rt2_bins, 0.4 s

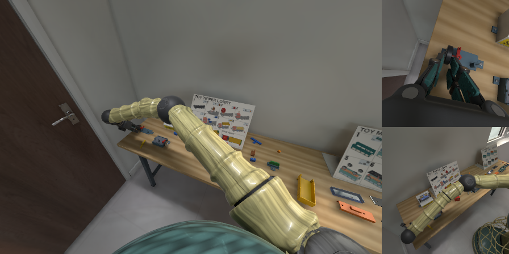R 954 181 41, 39 -39 -83, -64 -76 6, 18. Base. Head -16 40. Camera 132 -23 676, 74 -21 -64, -27 -96 0

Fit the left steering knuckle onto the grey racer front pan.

0 128 128 130 130 126 128 255 128 128 128 128 128
